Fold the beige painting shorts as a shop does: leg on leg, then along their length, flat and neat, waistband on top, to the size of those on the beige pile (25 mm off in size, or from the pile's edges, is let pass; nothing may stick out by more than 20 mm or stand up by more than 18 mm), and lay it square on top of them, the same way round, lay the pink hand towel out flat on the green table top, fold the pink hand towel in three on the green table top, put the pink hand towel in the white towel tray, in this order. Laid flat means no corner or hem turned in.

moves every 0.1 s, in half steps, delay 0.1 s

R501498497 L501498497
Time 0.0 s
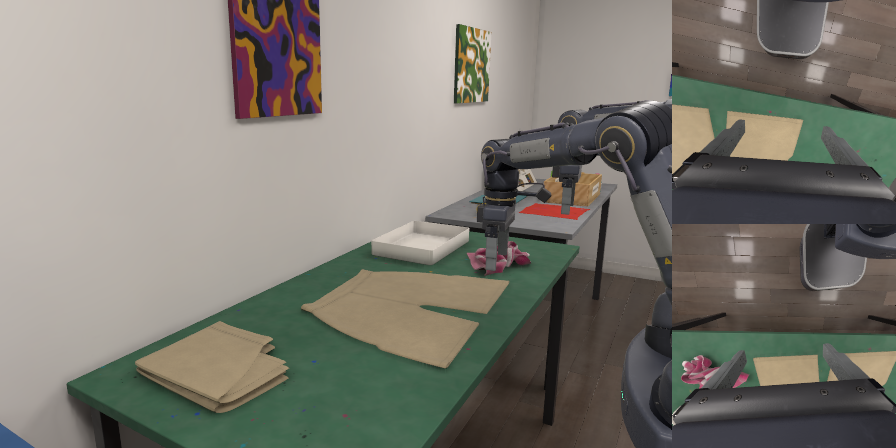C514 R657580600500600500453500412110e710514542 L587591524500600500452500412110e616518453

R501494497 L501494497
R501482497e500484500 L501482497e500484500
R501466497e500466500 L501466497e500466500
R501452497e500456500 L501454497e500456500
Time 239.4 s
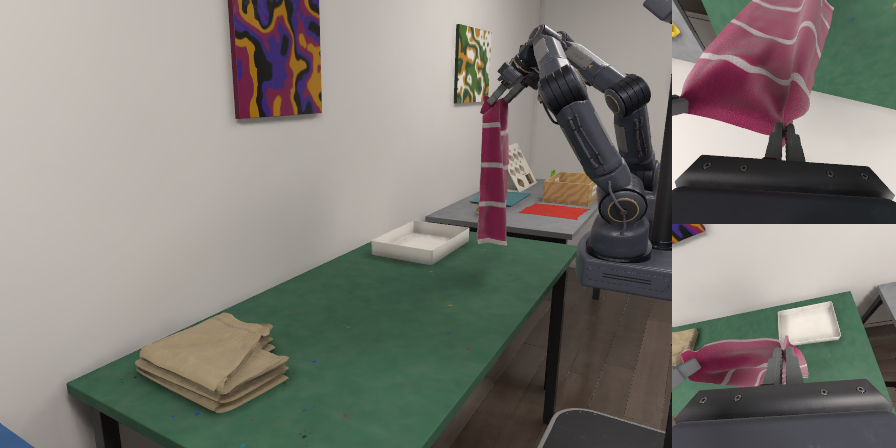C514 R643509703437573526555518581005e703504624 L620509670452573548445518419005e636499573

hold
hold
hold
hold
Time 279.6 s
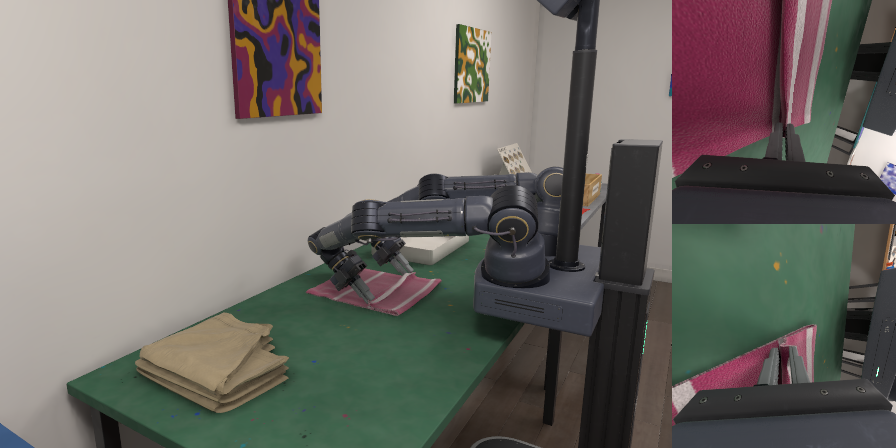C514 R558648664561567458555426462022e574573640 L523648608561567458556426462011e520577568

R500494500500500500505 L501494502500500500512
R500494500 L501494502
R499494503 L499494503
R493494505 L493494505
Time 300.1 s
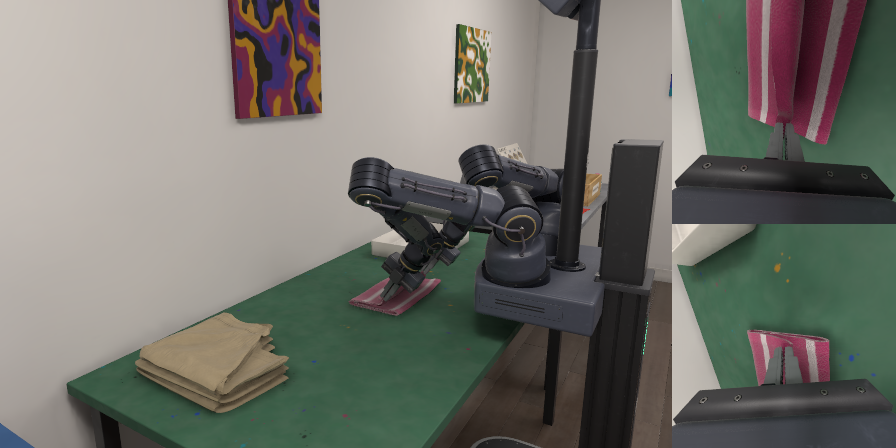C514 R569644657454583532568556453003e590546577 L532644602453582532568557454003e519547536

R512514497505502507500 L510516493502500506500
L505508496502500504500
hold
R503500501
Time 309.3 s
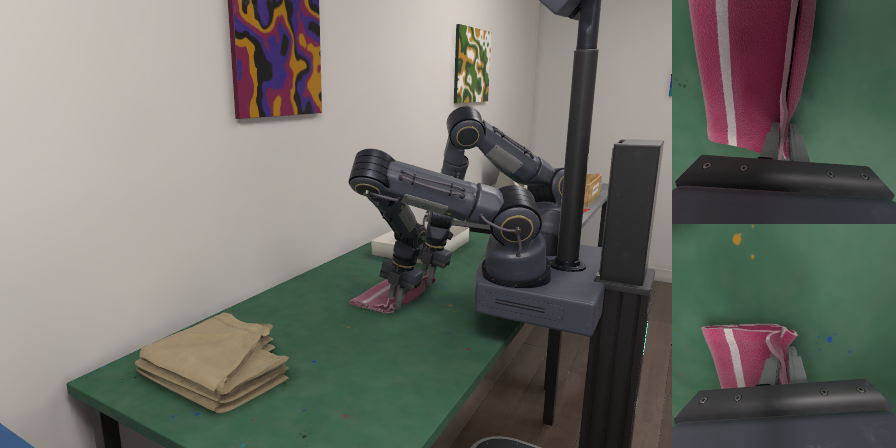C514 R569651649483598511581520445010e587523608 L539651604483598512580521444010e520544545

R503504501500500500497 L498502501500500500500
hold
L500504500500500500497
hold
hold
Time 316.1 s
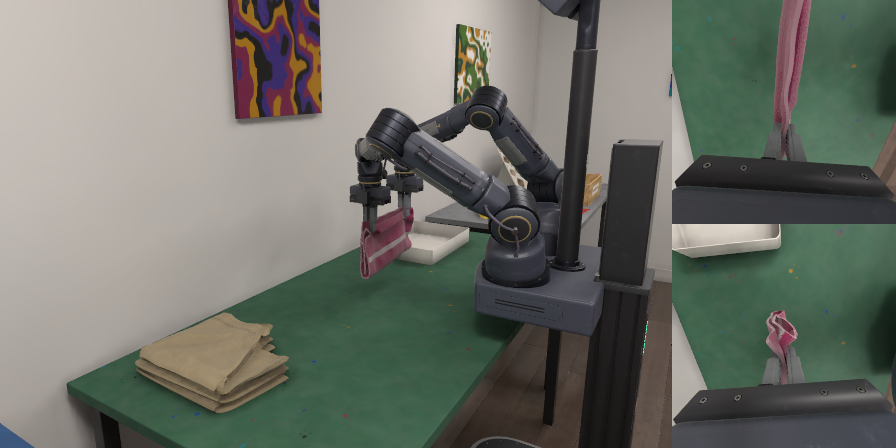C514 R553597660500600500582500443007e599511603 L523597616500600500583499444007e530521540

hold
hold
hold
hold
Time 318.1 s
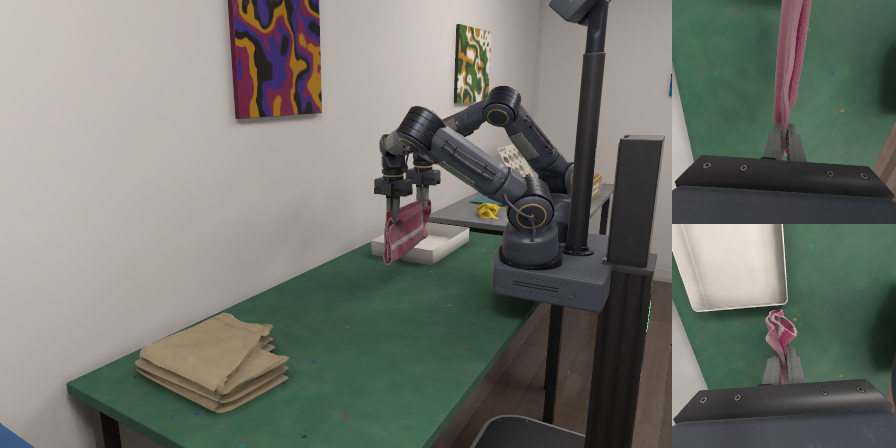C514 R574597693500600500583500444007e621510637 L544597649500600500583499444007e553521573

B501436501
B501440502
B501445502
L501498497 B501453501
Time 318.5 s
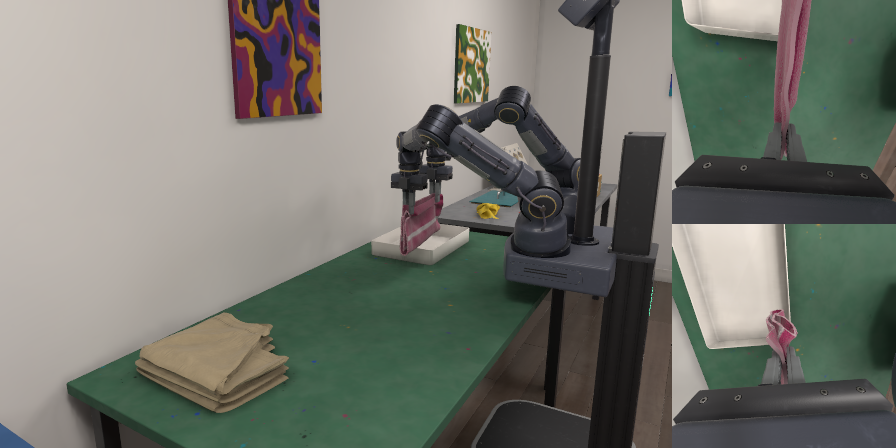C514 R589597717500600499583500444007e636511660 L559597672500600499583499445007e568521596

B500460501
B500470501
B500480500
B501490500
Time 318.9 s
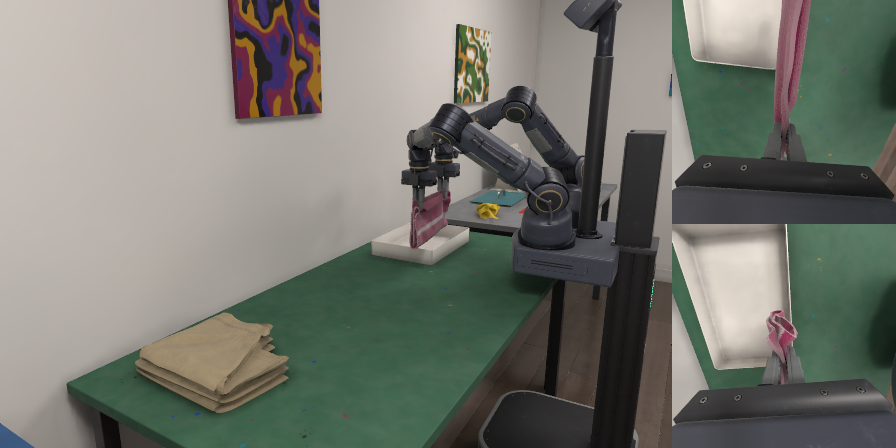C514 R599597731500600499583500445007e646510675 L569597687500600499583499445007e578521610

hold
hold
hold
hold
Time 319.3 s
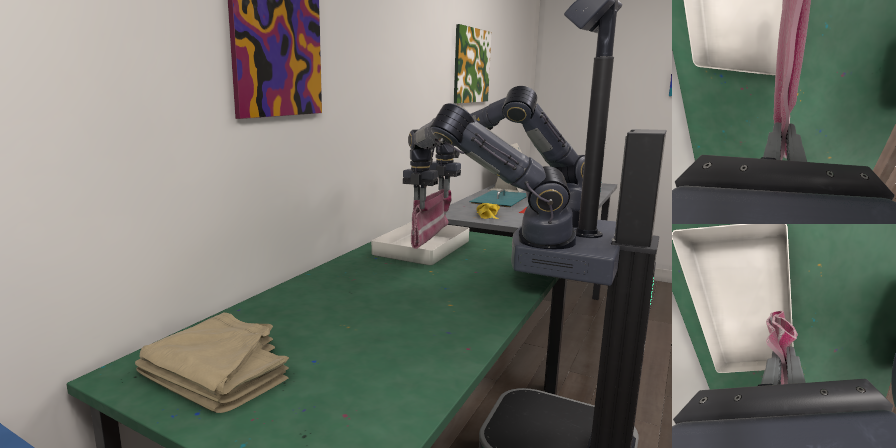C514 R599597733500600499583500445007e647511677 L570597688500600500583499445007e579521613

hold
hold
hold
hold
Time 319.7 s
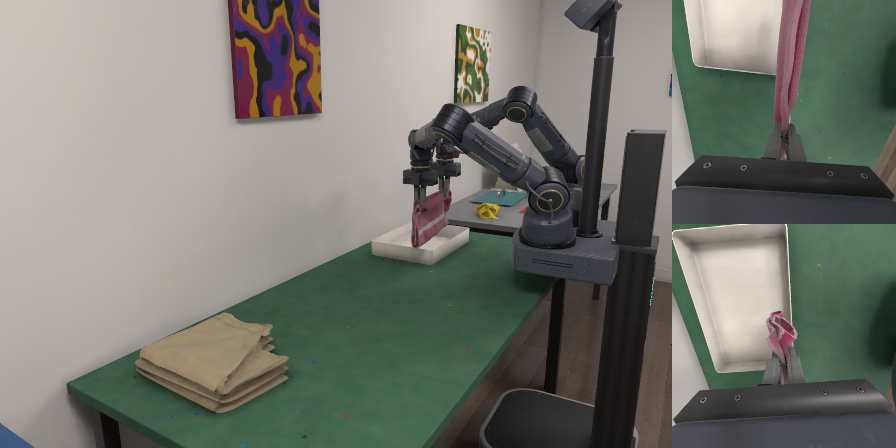C514 R599597733500600500583500445007e647511677 L570597688500600500583499445007e579521613

hold
hold
hold
hold
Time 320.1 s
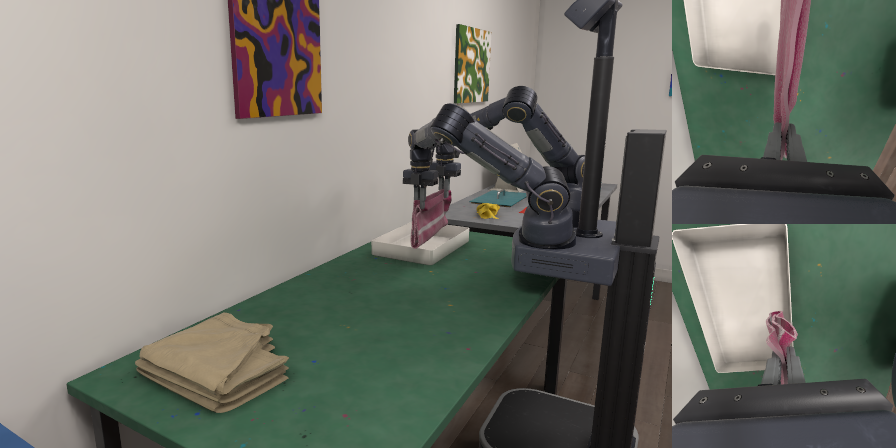C514 R599597733500600500583500445007e647511677 L570597688500600500583499445007e579521613

hold
hold
hold
hold
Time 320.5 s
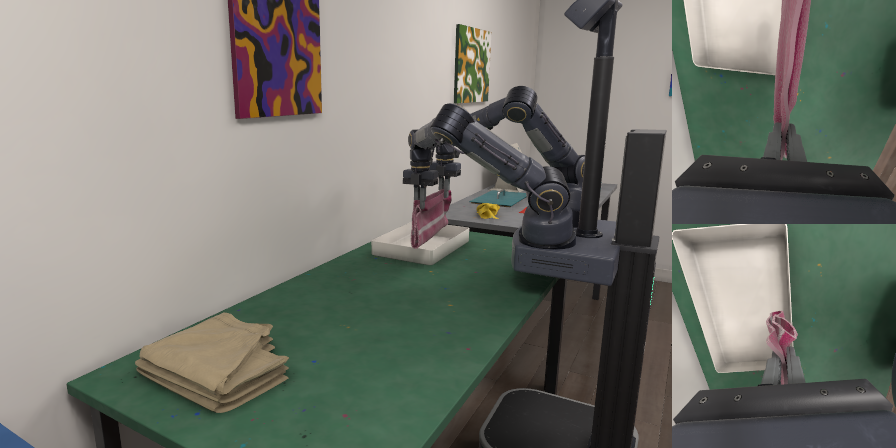C514 R599597733500600500583500445007e647511677 L570597688500600500583499445007e579521613

hold
hold
hold
R503498507 L504498509
R505498517 L505498517
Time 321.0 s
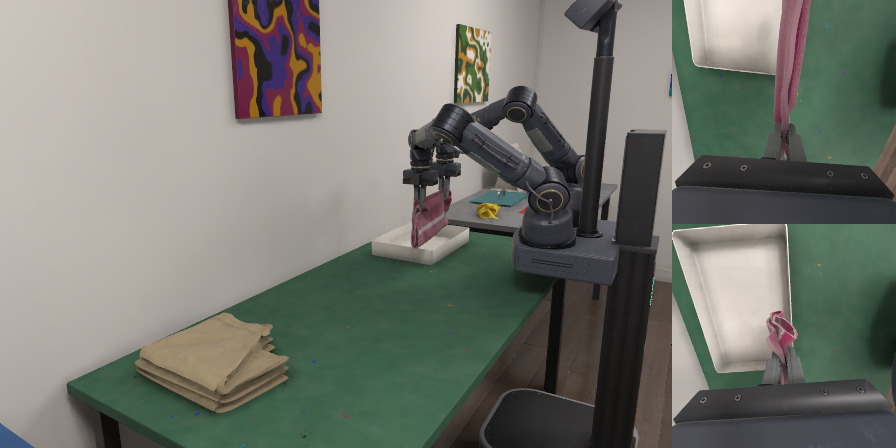C514 R599597733500600500583500445007e647511677 L570597688500600500583499445007e579521613

R506498530 L506498528
R508500538 L505500537
R507500547 L505500548
R507500551 L505500552
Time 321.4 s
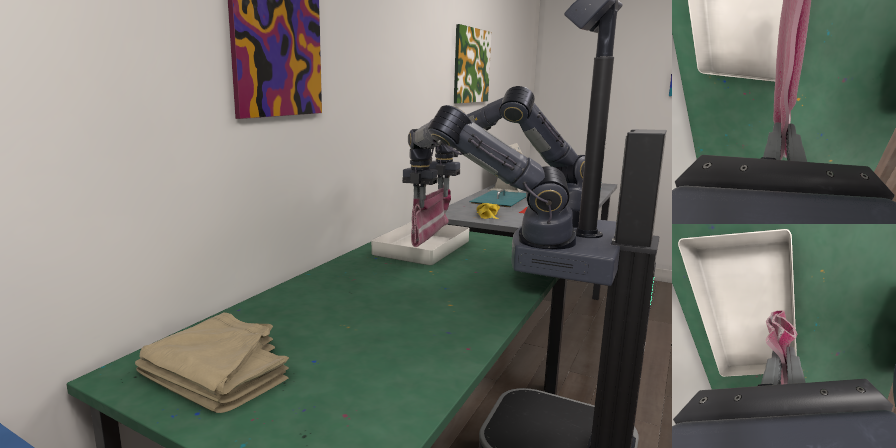C514 R600597739500600499583500445007e645511681 L570597694500600499583499445007e578523618

R506500554 L504498555501502502500
R503500553 L501500554
R501500552502502499500 L499500553
R501502552 L498500551
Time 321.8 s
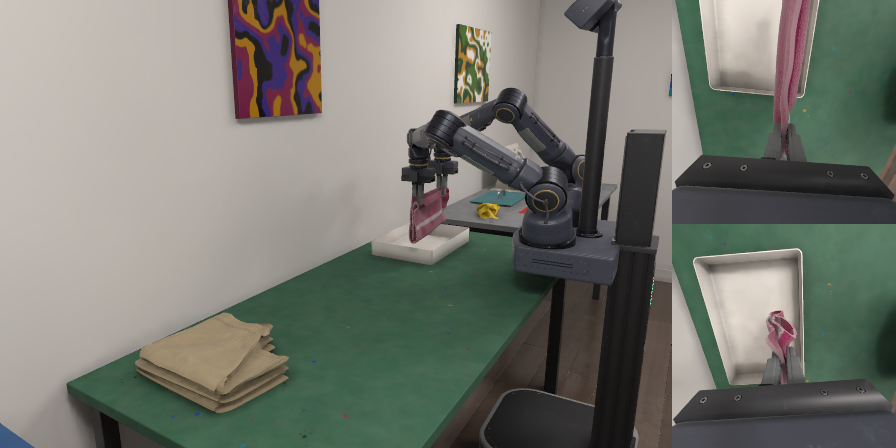C514 R600597749500600499583500445007e642512689 L570597704500600500583500444007e577526629

R498502551 L497500549
R496502552 L496502552
R495504554 L494504553
R495504554 L492504553
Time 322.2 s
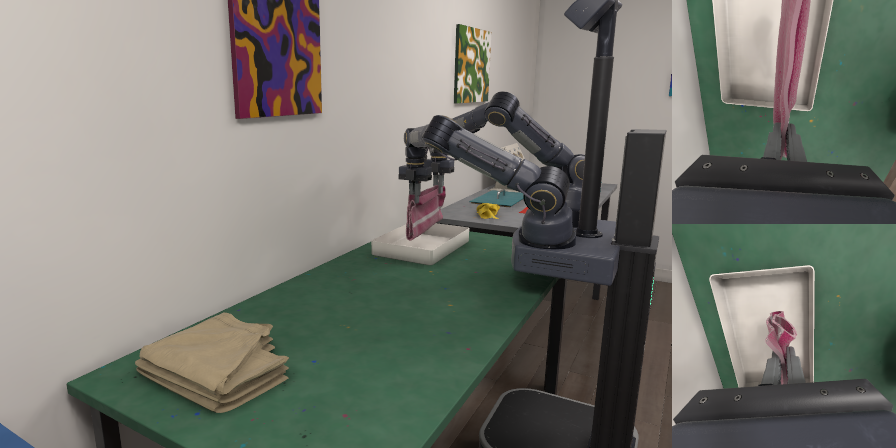C514 R599598762501600500583500444007e639515698 L569597717500600500583500444007e578530640

R493506555 L491506556
R491508554 L491508554
R486510549 L486510549
R482512545 L482512545
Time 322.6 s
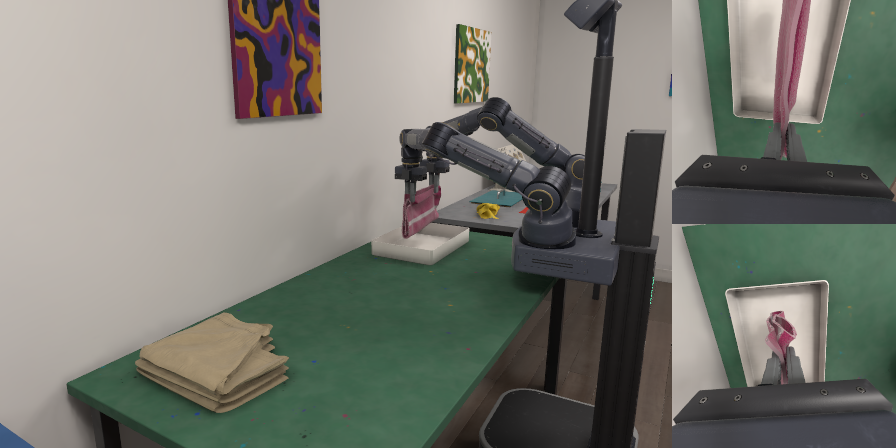C514 R597599774501600500583500444007e636520708 L567599730500600500583500444007e580536652

R477514538 L477514538
R473516533 L472518532
R469522529501500502500 L470522526
R467530525 L467528525
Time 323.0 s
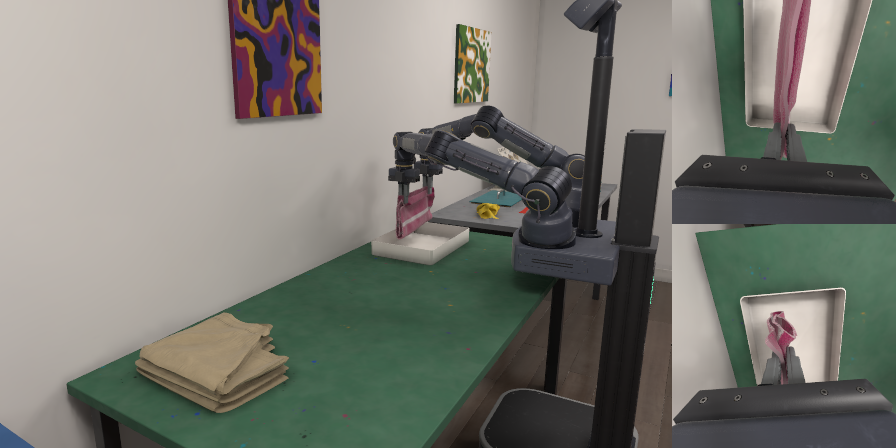C514 R592603783501600500583499444007e633527718 L561603739500600500583500444007e584543663

R470536522 L470534522
R476538519 L475540517
R483536512 L483538512
R490534507 L490536507
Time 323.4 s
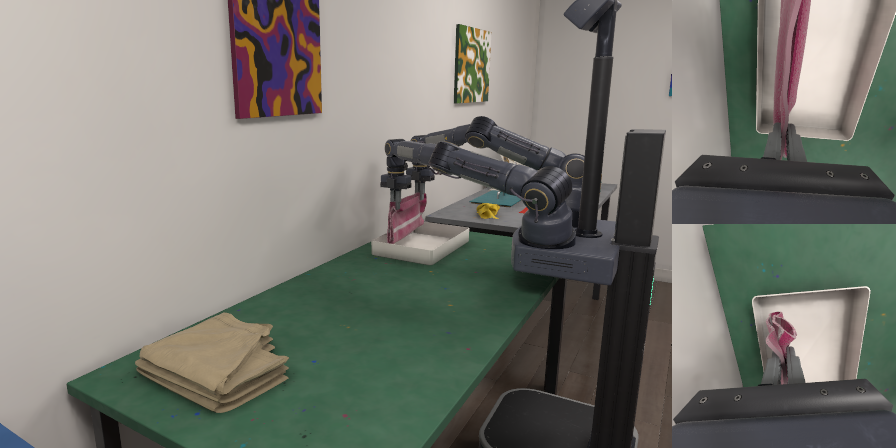C514 R585610788500600500583500444007e630537725 L555610744500600500583500444007e589553673

R494528502 L494528501
R497520499 L499520498
R500508500 L500510496
R502502499
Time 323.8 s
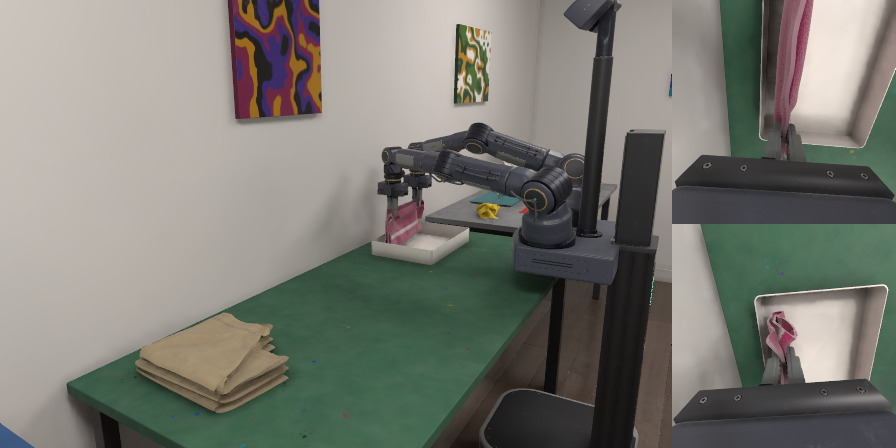C514 R583617789500600500583500444007e629541727 L553617746500600500583500444007e593559678

hold
hold
L504498494
hold
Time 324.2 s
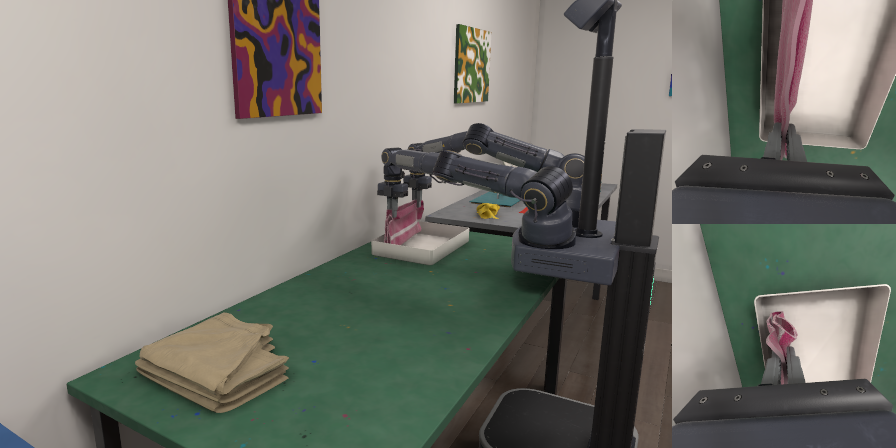C514 R583618790500600500583500444007e629542727 L552617746500600500583500444007e593559678

R501496497
hold
R503496497
hold
hold
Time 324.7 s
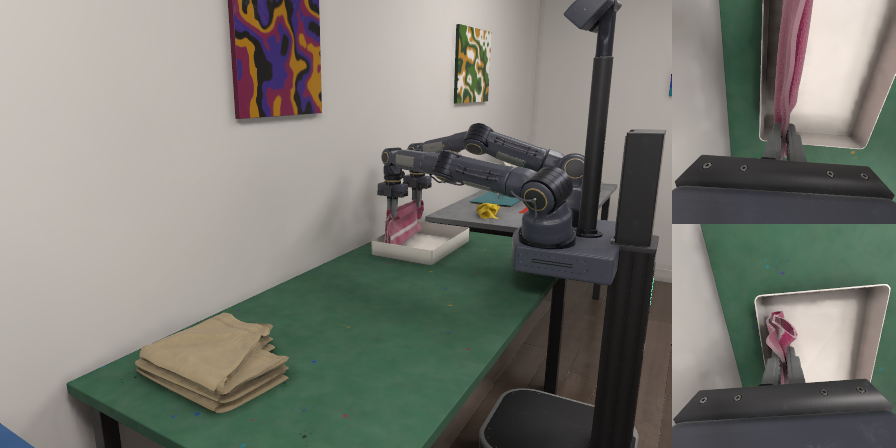C514 R583617789500600500583500444007e629542727 L552617746500600500583500444007e593559678

hold
hold
hold
hold
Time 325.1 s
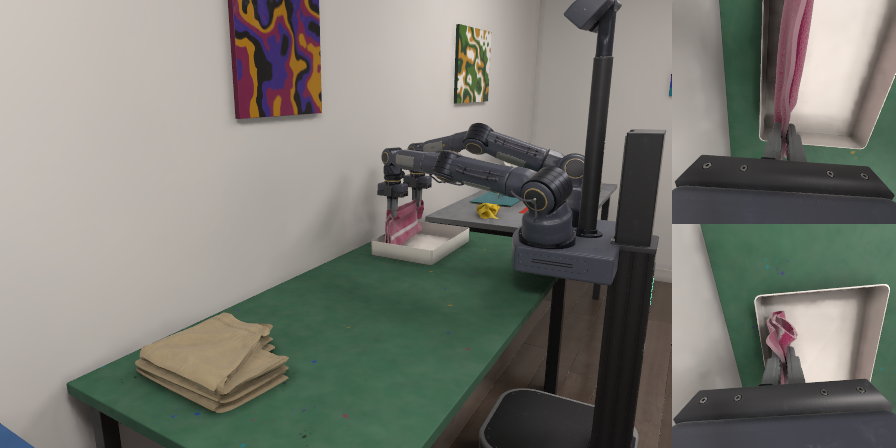C514 R583617789500600500583500444007e629541727 L552617746500600500583500444007e593559678

hold
hold
hold
hold
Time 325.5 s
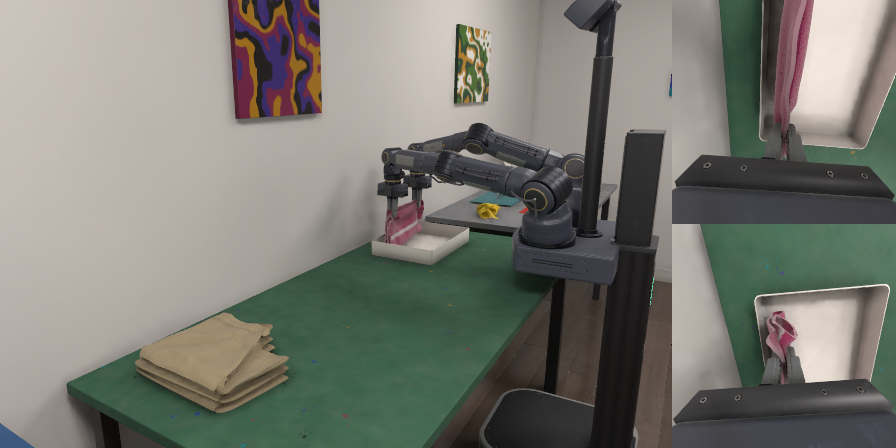C514 R583617789500600500583500444007e629541727 L552617746500600500583500444007e593559678

hold
hold
R503502497 L504502494
R505508496 L505508491
R506514493 L509512490
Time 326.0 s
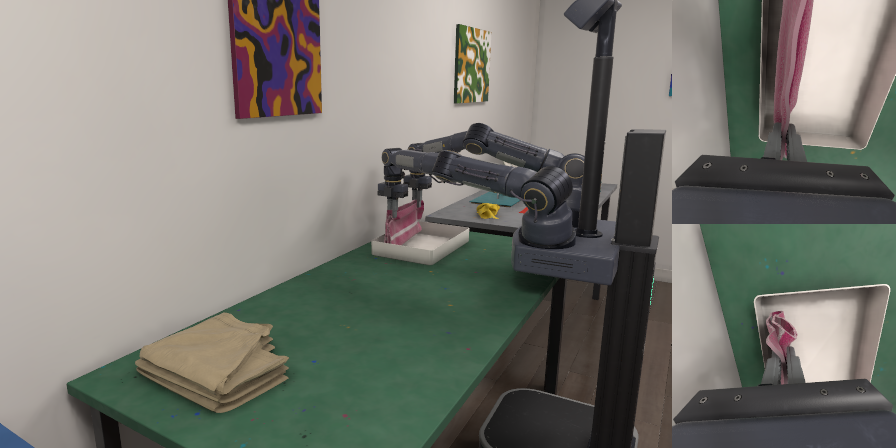C514 R583618789500600500583500444007e629541727 L553618745500600500583500444007e592559677

R508516492 L511514489501502497500
R511516491 L513516486
R515516489 L517516484501500502500
R520514485 L521516482
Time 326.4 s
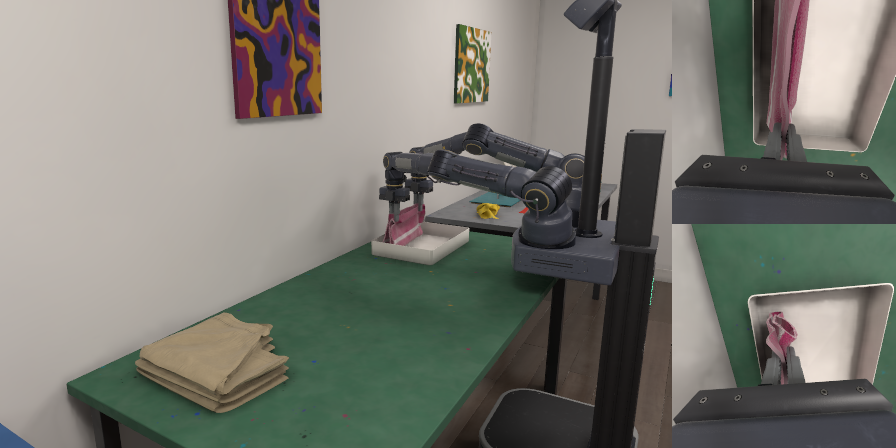C514 R584622788500600500583500444007e628542726 L555622744500600500582500443007e588558673

R523514483501500502500 L524516481
R523514483 L523514482502500499500
R523514483501500502500 L522514484503500501500
R522514484 L520516485
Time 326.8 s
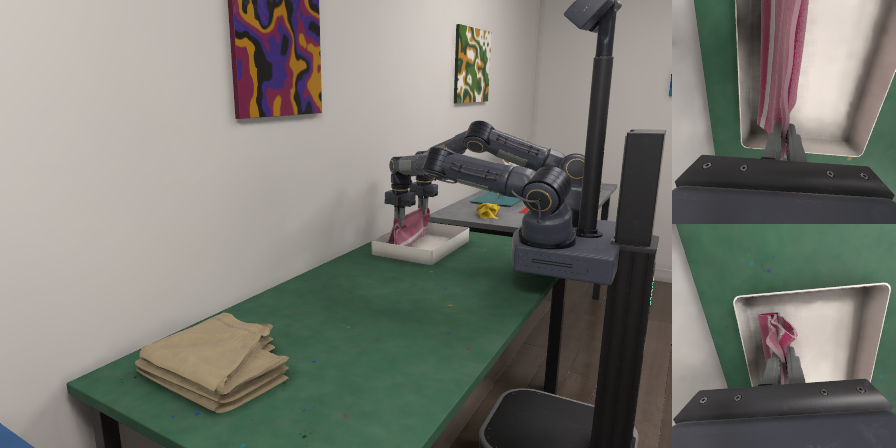C514 R589626785499600501583501444007e628539722 L559625740499600501583501444007e582555665

R522516486501500502500 L522518484501500502500
R520518487 L520516485
R520518485503500501500 L520516485501500502500
R518518486503500501500 L520518485501500502500
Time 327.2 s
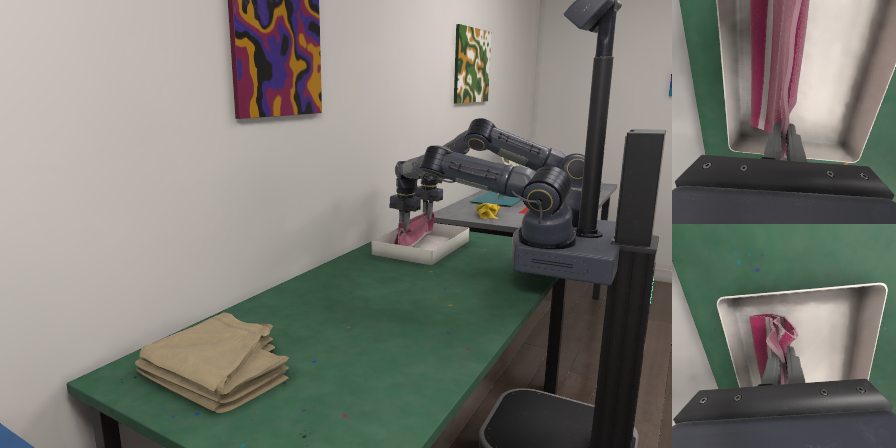C514 R593630782497600501583503444007e628537719 L563629738498600502583503444007e579553661

R519516488501500502500 L518518486501500502500
R519516488501500502500 L518518486502500504500
R519518488 L518518486
R520520487503500503500 L518518486501500502500
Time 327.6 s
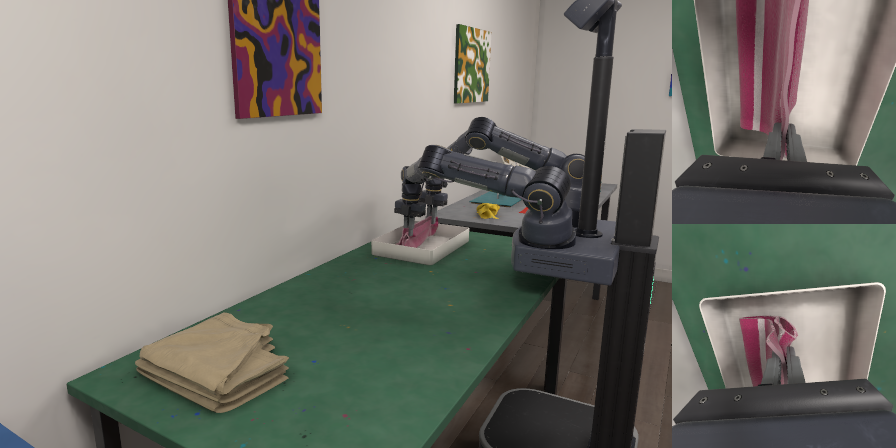C514 R597634779496600502583505444007e628536716 L567634735496600503583505444007e578553658

R520520487 L519520488501500502500
R519518488501500502500 L519520488
R517520488501500502500 L518520486503500501500
R517522488 L516522487503500503500
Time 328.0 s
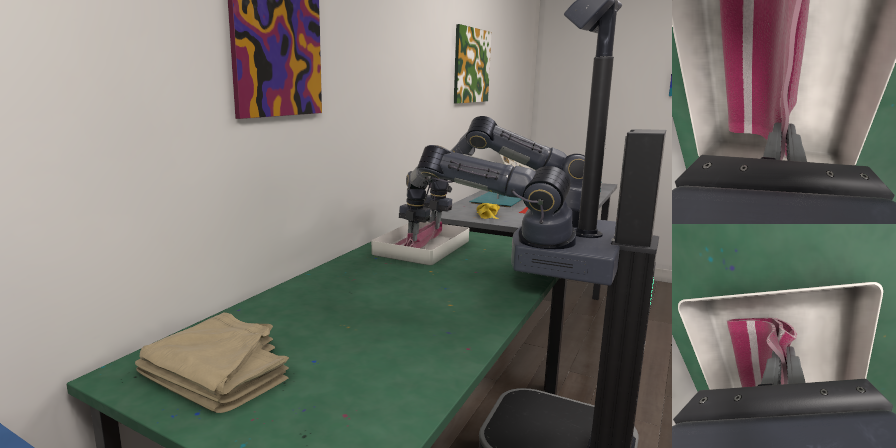C514 R601638777494600504583507444007e628535715 L571638732495600504583507444007e577553656

R516522487503500501500 L514522487
R515520489503500503500e503496507 L515522489501500502500
R516522491e502500510 L515522489
R514520492501500502500 L514520492501500502500
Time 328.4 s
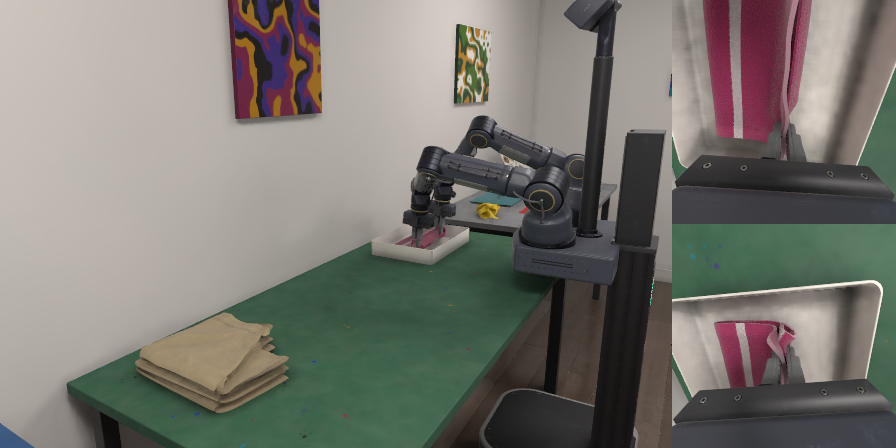C514 R603643775493600505582509444007e628534715 L574643730493600505582508444007e576553655

R512518493501500502500 L512518493501500502500
R508512494 L508514494
R507510495 L507510495501500502500
hold
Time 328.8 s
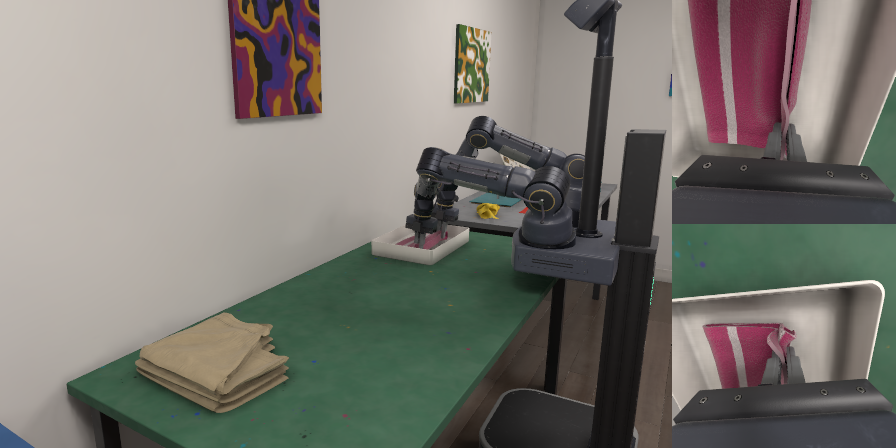C514 R606647773492600505582510444007e628535716 L576648729492600506582510444007e576554655

hold
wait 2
R501498502501500502500 L499500498500500500510
R501498502501500502508 L500500500501500502509
L500500500
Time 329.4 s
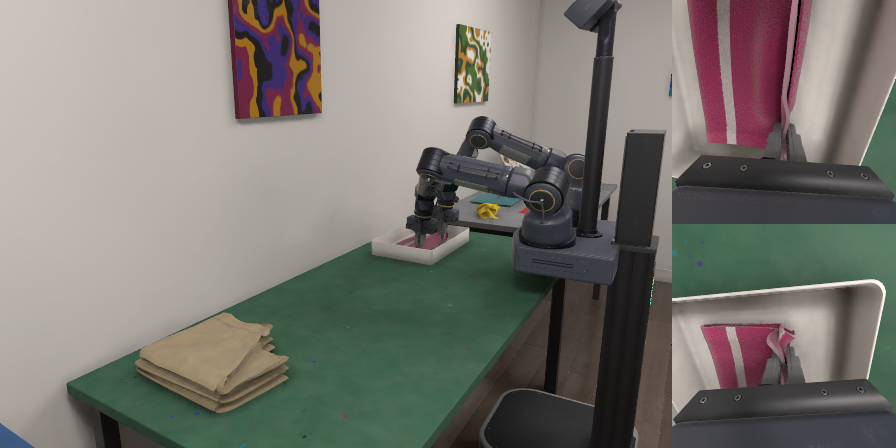C514 R606648773491599505582510444007e628535716 L576648729492599506582510444007e576554655

R502498499503500501516 L500500500500500500517
R504498498500500500500 L501500497
R507498495499500498510 L507498495497500499516
R508498494499500498500 L508498494497500499500
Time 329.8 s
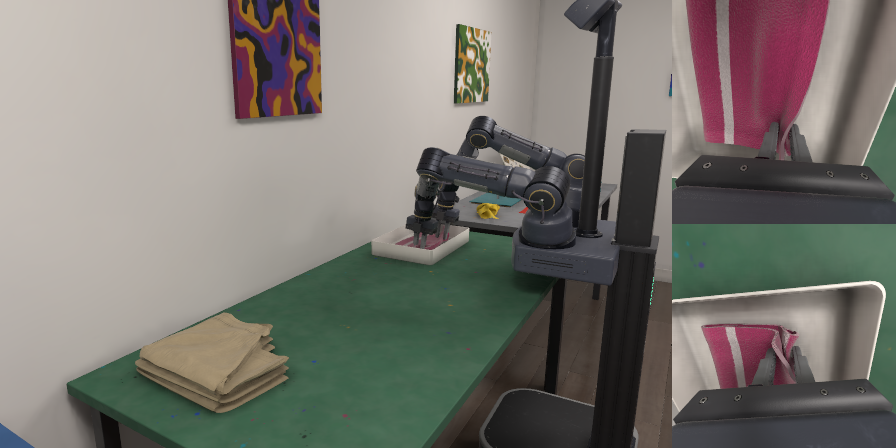C514 R606648773491599506582511444023e628535716 L576648729492599506582510444022e576555655

R508500492499500498508 L508498494498500496508
R508500494497500497500 L508498494
R508498494498500496506 L508498494499500498505
R510498493498500496500 L510498493499500498500
